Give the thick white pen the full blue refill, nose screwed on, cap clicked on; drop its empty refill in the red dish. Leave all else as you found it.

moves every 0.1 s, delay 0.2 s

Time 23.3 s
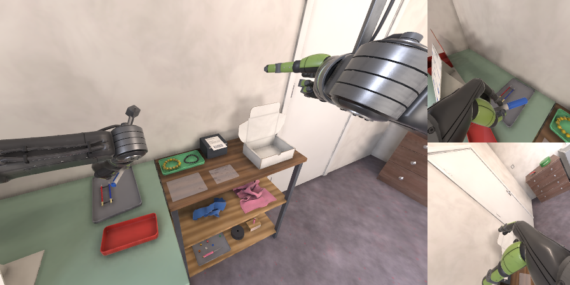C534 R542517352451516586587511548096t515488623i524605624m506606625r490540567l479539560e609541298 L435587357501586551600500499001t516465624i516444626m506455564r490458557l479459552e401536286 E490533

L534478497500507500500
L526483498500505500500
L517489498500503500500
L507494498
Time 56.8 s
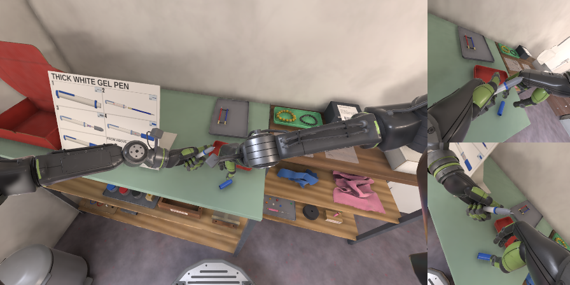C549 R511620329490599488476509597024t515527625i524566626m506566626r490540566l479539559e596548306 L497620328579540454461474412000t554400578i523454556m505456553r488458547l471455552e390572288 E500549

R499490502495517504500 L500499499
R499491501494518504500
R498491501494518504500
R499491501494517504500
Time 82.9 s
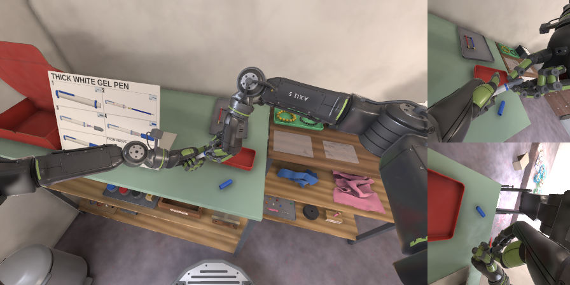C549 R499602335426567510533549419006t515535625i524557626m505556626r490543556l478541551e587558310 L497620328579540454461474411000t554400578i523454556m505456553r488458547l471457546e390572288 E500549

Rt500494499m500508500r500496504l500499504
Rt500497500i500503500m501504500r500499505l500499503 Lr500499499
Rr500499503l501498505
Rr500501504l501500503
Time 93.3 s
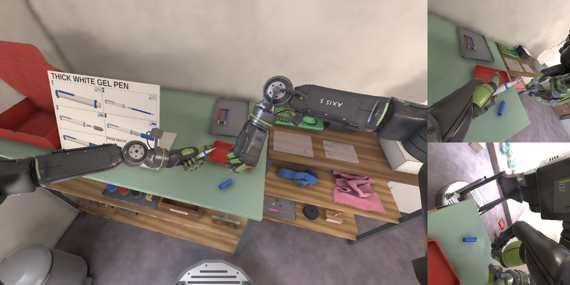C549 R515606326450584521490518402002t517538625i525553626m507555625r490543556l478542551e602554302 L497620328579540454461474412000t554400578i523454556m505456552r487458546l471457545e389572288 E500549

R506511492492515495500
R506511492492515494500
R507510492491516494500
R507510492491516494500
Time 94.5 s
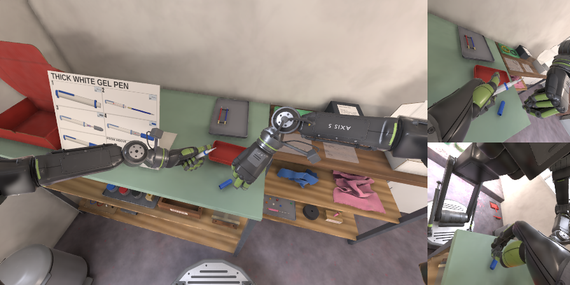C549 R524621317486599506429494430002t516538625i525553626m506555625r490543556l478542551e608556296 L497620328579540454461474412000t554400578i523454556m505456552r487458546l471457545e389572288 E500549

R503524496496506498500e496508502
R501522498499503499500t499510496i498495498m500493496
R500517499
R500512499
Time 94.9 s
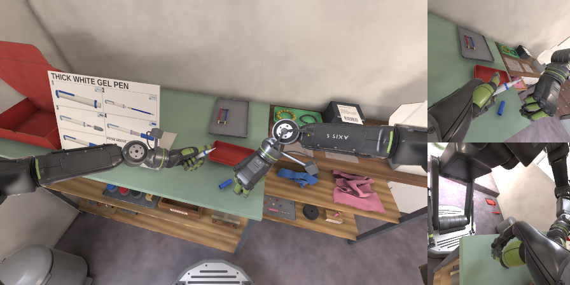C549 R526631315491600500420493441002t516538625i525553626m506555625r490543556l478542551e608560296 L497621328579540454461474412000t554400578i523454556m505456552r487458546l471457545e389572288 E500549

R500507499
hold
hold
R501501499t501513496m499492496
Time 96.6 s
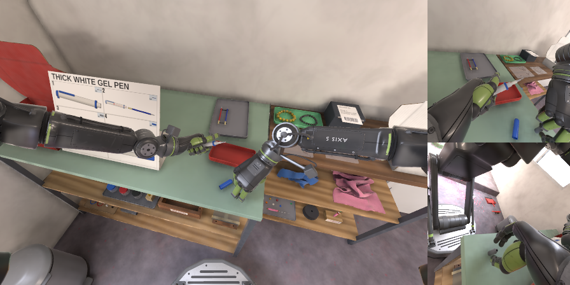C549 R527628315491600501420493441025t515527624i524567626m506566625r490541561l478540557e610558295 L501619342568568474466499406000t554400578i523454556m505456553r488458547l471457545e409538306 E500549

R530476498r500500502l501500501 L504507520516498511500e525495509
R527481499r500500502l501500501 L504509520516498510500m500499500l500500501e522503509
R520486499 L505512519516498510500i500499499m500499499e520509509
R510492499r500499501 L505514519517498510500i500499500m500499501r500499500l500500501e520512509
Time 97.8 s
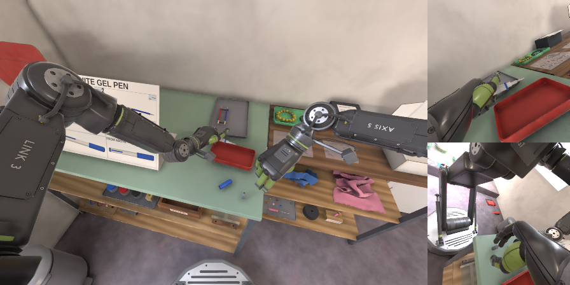C549 R541615315491600501420493441024t515527624i524566626m506566625r490540566l479539560e618552286 L505634366538588527463542417000t554400578i523454557m505456554r488458550l471457549e433543315 E500549

hold
L499499499
hold
hold
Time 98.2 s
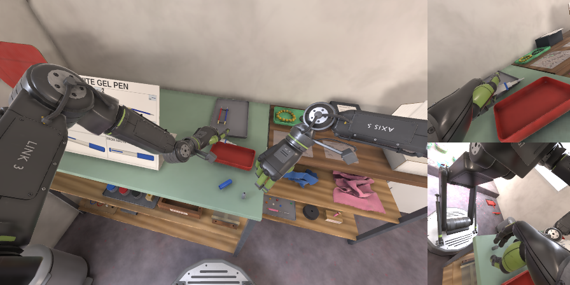C549 R541615315491600501420493441024t515527624i524566626m506566625r490540566l479539560e618552286 L505634366538588528463542417000t554400578i523454556m505456553r488458547l471457545e434543315 E500549

R498499499 L498499499
hold
L498499499
hold
hold
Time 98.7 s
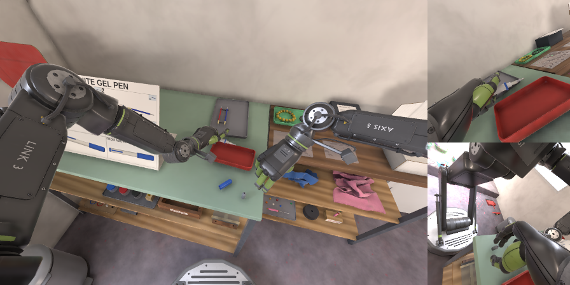C549 R541615315491600501420493441024t515527624i524566626m506566625r490540566l479539560e618552286 L505634366538588528463542417000t554400578i523454556m505456552r488458547l471457545e433543315 E500549

L500497500505501502500e498504500
L500495501509503505500e497506500
L500494501512504507500e496508500
R499498499 L501494502514504507500e497508500
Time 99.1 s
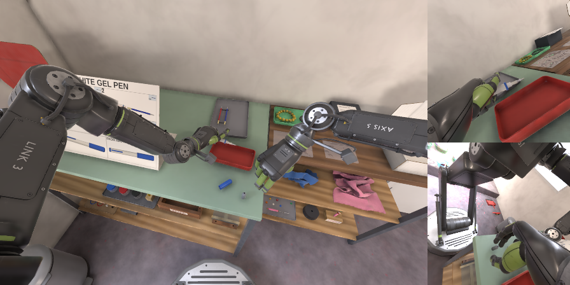C549 R541615315491600501420493441024t515527624i524566626m506566625r490540566l479539560e618552286 L505633367535588533460546421000t554400578i523454556m505456552r488458547l471457545e432544315 E500549

L501494502515504508500e498508500
L502494502515505509500e497511500
L502494501514505508500e497512500
L501494502515505508500i500499500m500499501r500499502l500500501e496511500
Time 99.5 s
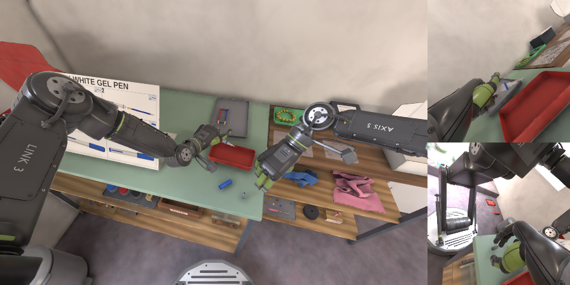C549 R541615315491600501420493441024t515527624i524566626m506566625r490540566l479539560e618552286 L506631369527583549449555434000t554400578i523454556m505456552r488458547l471457545e431548315 E500549

L500495502515504508500e496513499
L500494502515504508500e496513499
L501495502514504508500i500499500r500499501l500500501e494512498
L501496502512504507500m500499501e494513498
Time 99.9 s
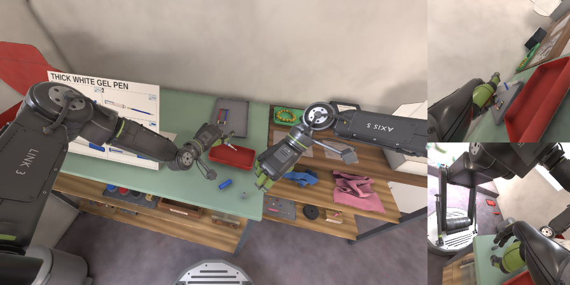C549 R541615315491600501420493441024t515527624i524566626m506566625r490540566l479539560e618552286 L506628371522573564438561451000t554400578i523454556m505456553r488458549l471457546e429552315 E500549

L500496502510503505500l500500501e494509498
L499497500507503504500i500499499m500499499r500499498l499500499e497508499
L500497500504502502500m500498498r500499496l499499497
hold
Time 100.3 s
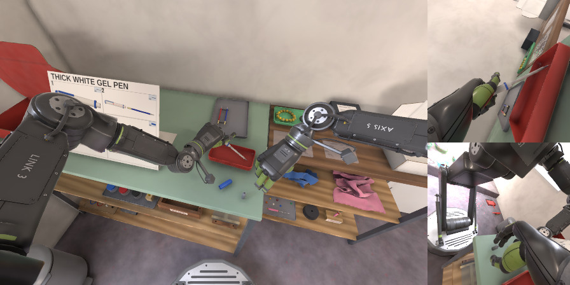C549 R541615315491600501420493441024t515527624i524566626m506566625r490540566l479539560e618552286 L506626372519565574430562464000t554400578i523454556m505456554r488458550l471457547e427556314 E500549

hold
L499498499
L497493499501500502500e495499499
L494487500502499504500e488498497
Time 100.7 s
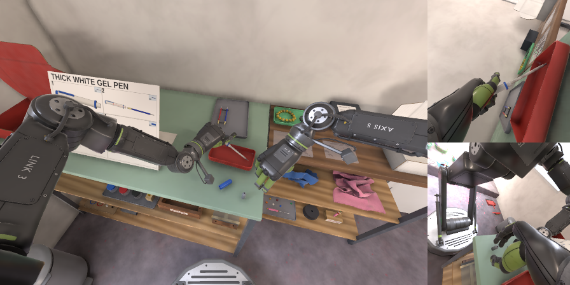C549 R541615315491600501420493441024t515527624i524566626m506566625r490540566l479539560e618552286 L506627372519564574430562465000t554400578i523454556m505456552r488458547l470458545e427557314 E500549

L493485501502500504500e486499496
L493484502501500503500e487499496
L494485501501500504500e487497496
L494485501501500504500e488498496
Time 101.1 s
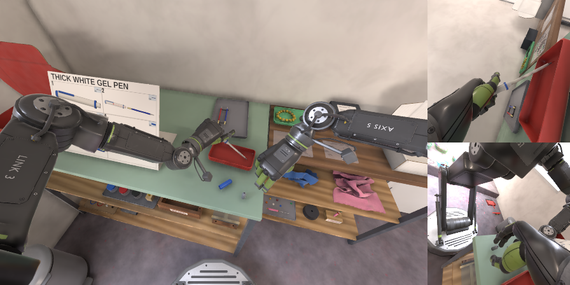C549 R541615315491600501420493441024t515527624i524566626m506566625r490540566l479539560e618552286 L504621373515563576426558466000t554400578i523454556m505456552r488458547l470458545e421556312 E500549

L494485501502500503500e489497496
L494486501502500503500e492496497
L497491500
hold
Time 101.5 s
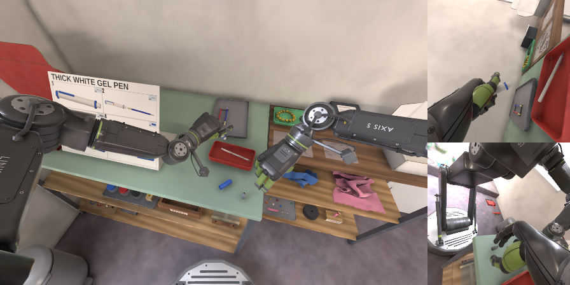C549 R541615315491600501420493441024t515527624i524566626m506566625r490540566l479539560e618552286 L502616374512562577423555467000t554400578i523454556m505456552r488458547l470458545e417554311 E500549

hold
L499499499
hold
Rt500496501i500506501m500497498
Rt500484502i498519502m499484486
Rt500471501i495530501m499479470
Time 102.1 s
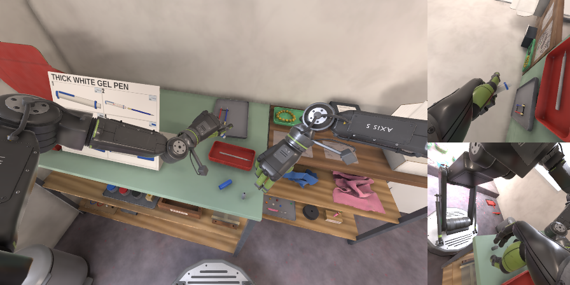C549 R541616315491600501420493441024t515527624i524567626m506566625r490540566l479539560e618552286 L502615374512562577423555467000t554400578i523454556m505456552r488458547l470458545e416554310 E500549

Rt500467498i495530498m500482461
Rt501477497i494519496m501493470
Rm501499482
Rt500496499m501501492
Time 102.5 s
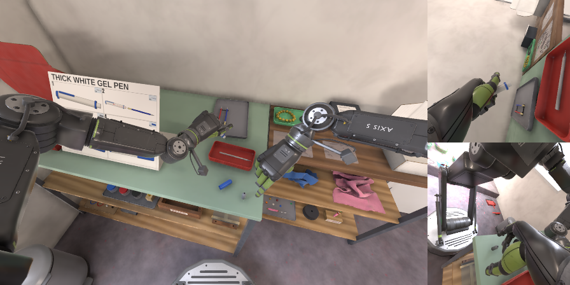C549 R541616315491600501420493441061t515495625i519600626m505543587r490540566l479539560e618552286 L501615374512562577423555467000t554400578i523454556m505456552r488458547l470458545e416554311 E500549

Rm500501496
hold
hold
hold
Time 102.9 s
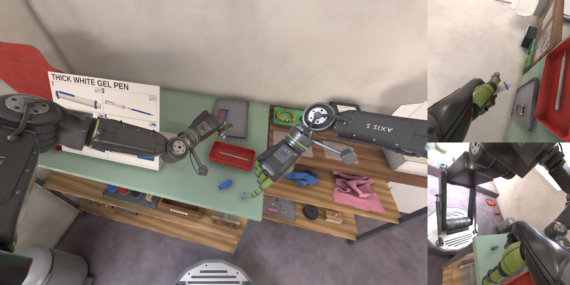C549 R541616315491600501420493441072t515488623i516605624m506544575r490540566l479539560e618552286 L502615374512562577423555467000t554400578i523454556m505456552r488458547l470458545e416554311 E500549

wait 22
R507495509502505499500t500511501i499483501
R515491519504509499500
R521488527505513499500t500514501i500486501
R525487531506516499500t500512500i500487500
R526486534508517499500t500513500i500487500
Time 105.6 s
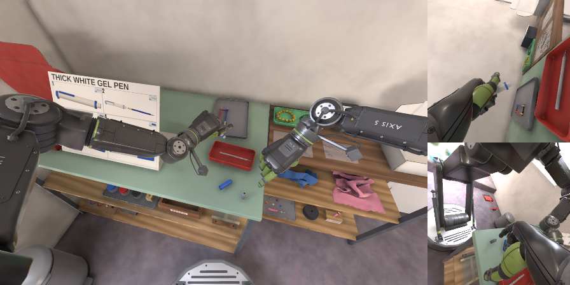C549 R546613322492600506413496450051t515500624i515588625m506544575r490540566l479539560e621551283 L502615374512562577423555467000t554400578i523454556m505456552r488458547l470458545e416554311 E500549

R526485535508517499500t500512500i500489500
R526485535508516499500t500511500i500488500
R526486535508516499500t500510500i500488500
R526488535507517498500t500509500i501487500
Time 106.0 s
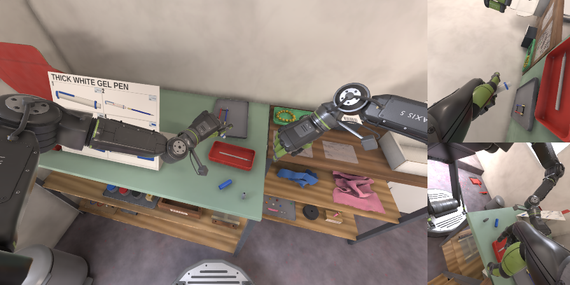C549 R558607338496598519404501473028t515515625i515573626m506544574r490540566l479539560e624549278 L501615374512562577423555467000t554400578i523454556m505456552r488458547l470458545e416554311 E500549

R526490535507517498500t500510500i500494500
R525492534508516499500t500511500i500495500
R526494534508516499500t500501499i500497499
R526496534508517498500t500504499i501492498m500500499r500500499l500500499
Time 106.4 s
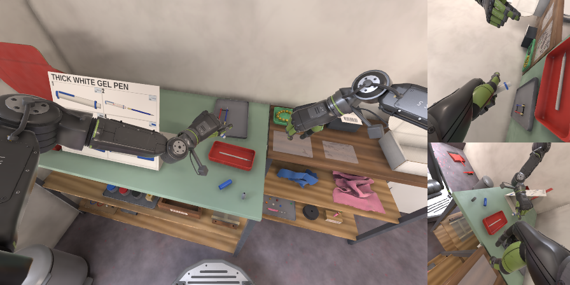C549 R570603354504596529400504498010t515528625i515562626m506544574r490540566l479539560e624548277 L501615374512562577423555467000t554400578i523454556m505456552r488458547l470458545e416554310 E500549

R525498535508517498500t500504500i500499500m501500500r500499500e496497506
R525500535508517498500t500503501m501500500r500499500e495497508
R525501535508517499500t500503500m500500501r500500501l501500500
R525501535508516499500t500504499i500496499m499500499r500501499
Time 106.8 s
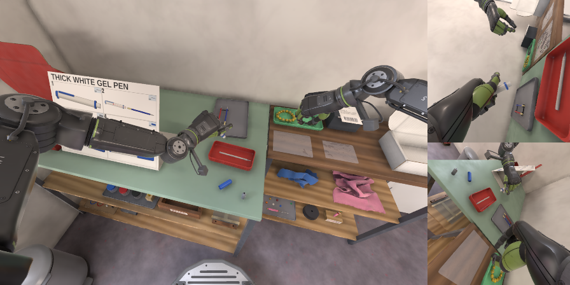C549 R582602370514592537403505524005t515532624i516558625m507544574r490540566l478539559e623547279 L501615374511562577423555467000t554400578i523454556m505456552r488458547l470458545e416553310 E500549

R524502534508516498500t500502500i500501500m499500500r500501500
R522502531507515498500
R519502528507513499500
R515501522506511499500
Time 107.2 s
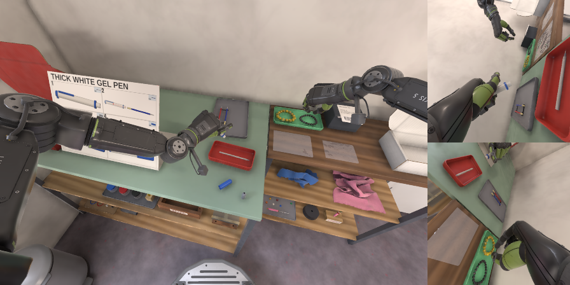C549 R593602385524588542412502547002t515534624i516559625m506544574r490540566l479539559e620548284 L501614374511562577423555467000t554400578i523454556m505456552r488458547l470458545e416553310 E500549

R511501515504508499500
R505500508502504499500
hold
hold
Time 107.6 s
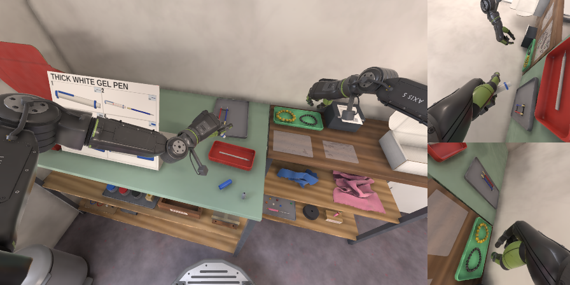C549 R599603393530585543418500557003t515534625i516559625m506544574r490540566l479539559e617549287 L501614374512562577423555467000t554400578i523454556m505456552r488458547l470458545e416553310 E500549

hold
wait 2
L493498491500505501500
L487497483500511502500
L482496476501516502500i500499500m500499501r500499502l500500501
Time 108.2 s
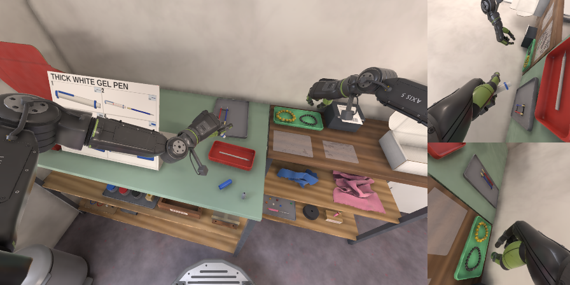C549 R599603393530585543418500557003t515534625i516559625m506544574r490540566l479539559e617548287 L501614374512562577423555468000t554400578i523454556m505456552r488458547l470458545e414553310 E500549

L480497473501519502500m500499500
L479497472501520503500r500499501
L480497472500519503500r500499500l500500501e463514471
L483497476500516503500i500498499m500498499r499499498l500499499e467517471
